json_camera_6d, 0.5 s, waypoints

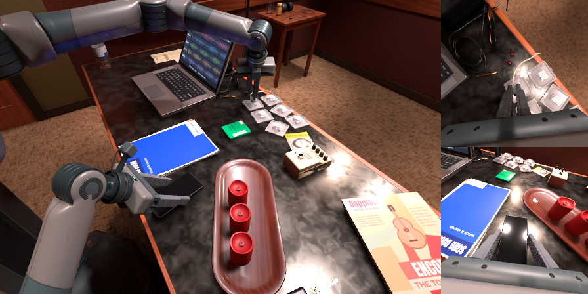R -124 120 647, 50 20 84, 68 50 -53, 73. L 122 -202 942, 2 53 85, 100 -2 -1, 10. Camera 560, -2 -71 -70
{"right": {"position": [-0.124, 0.120, 0.647], "rotation": [0.531, -0.840, -0.114, 0.683, 0.503, -0.530], "gripper": 0.073}, "left": {"position": [0.122, -0.202, 0.942], "rotation": [-0.016, -0.850, 0.527, 1.000, -0.025, -0.009], "gripper": 0.010}}

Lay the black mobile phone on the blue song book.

{"right": {"position": [-0.157, -0.020, 0.680], "rotation": [0.507, -0.855, -0.108, 0.707, 0.484, -0.515], "gripper": 0.063}, "left": {"position": [-0.016, -0.160, 0.812], "rotation": [0.508, -0.754, 0.416, 0.848, 0.353, -0.395], "gripper": 0.000}}
